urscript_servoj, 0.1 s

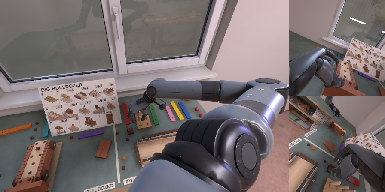R joints -49 73 25 124 96 -46 -41, 356 -428 164, -1 -1 -100, 75 66 -1, 24, tips 17 26 123, 25 67 125, 6 67 124, -13 40 67. L joints 24 14 0 70 83 -60 -11, 642 97 135, -12 -88 -46, -97 21 -15, 35, tips 17 -11 123, 27 -81 125, 6 -44 75, -13 -41 67. Torso joints 766. Base. Head -58 42. Camera 95 -71 727, 39 -63 -67, -85 -53 0
servoj([-0.8555, 1.2685, 0.4423, 2.1657, 1.6780, -0.8093, -0.7229]) # right
rq_move(191) # right
set_thumb([0.017, 0.026, 0.123]) # right
set_index([0.025, 0.067, 0.125]) # right
set_middle([0.006, 0.067, 0.124]) # right
set_ring([-0.013, 0.040, 0.067]) # right
servoj([0.4145, 0.2383, 0.0014, 1.2131, 1.4573, -1.0428, -0.1955]) # left
rq_move(163) # left
set_thumb([0.017, -0.011, 0.123]) # left
set_index([0.027, -0.081, 0.125]) # left
set_middle([0.006, -0.044, 0.075]) # left
set_ring([-0.013, -0.041, 0.067]) # left
set_torso([0.766])
set_base([0.000, 0.000, 0.0000])
set_head([-1.0109, 0.7319])

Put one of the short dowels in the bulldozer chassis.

servoj([-0.8839, 1.2227, 0.4590, 2.1632, 1.5785, -0.7707, -0.5737]) # right
rq_move(190) # right
set_index([0.026, 0.066, 0.125]) # right
set_middle([0.006, 0.066, 0.124]) # right
servoj([0.4150, 0.2380, 0.0011, 1.2116, 1.4569, -1.0421, -0.1961]) # left
rq_move(162) # left
set_thumb([0.017, -0.010, 0.123]) # left
set_index([0.026, -0.080, 0.125]) # left
set_middle([0.006, -0.043, 0.075]) # left
set_base([0.000, 0.000, 0.0003])
